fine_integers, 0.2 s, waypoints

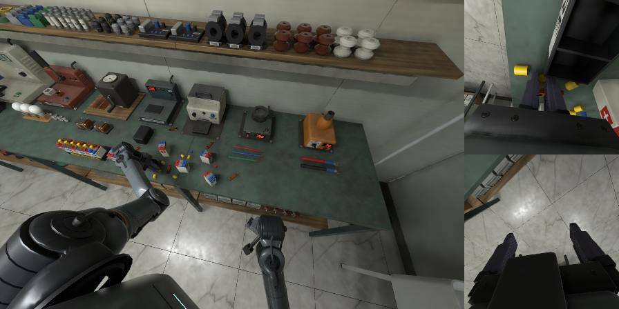R 320 -24 1015, 0 0 -100, 0 -100 0, 94. L 248 631 908, 18 -34 -92, 89 46 0, 14. Base. Camera 213 40 1742, 40 31 -86, 60 -80 0
31993,-2449,101528,31412,-2,-10,9400,24798,63108,90796,14469,23858,-2879,1420,0,0,0

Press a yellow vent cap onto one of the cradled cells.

32051,-2411,101573,31417,-1,1,9400,24811,63460,94480,14523,24052,-2689,0,-9,-15,-4
